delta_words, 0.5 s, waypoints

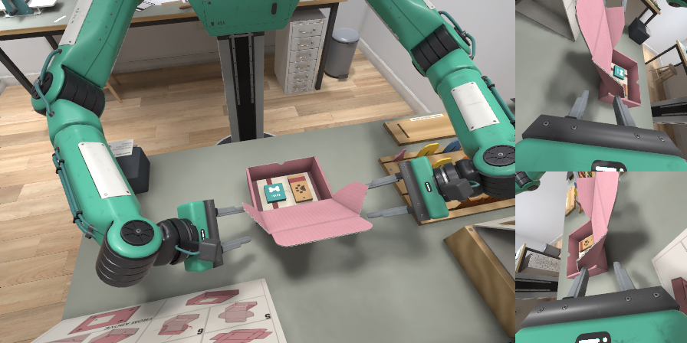R -41 453 202, 66 60 44, 17 46 -87, 48. L 227 451 254, -78 62 10, -18 -37 91, 48. Base. Camera 579, -1 80 59, 100 2 0

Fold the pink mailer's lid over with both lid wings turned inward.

R right 51 up 6 away 11 tipaway 1 cw 3 tipright 5 close 4 L left 53 up 6 near 9 tipnear 1 ccw 2 tipleft 5 close 4 B500500500
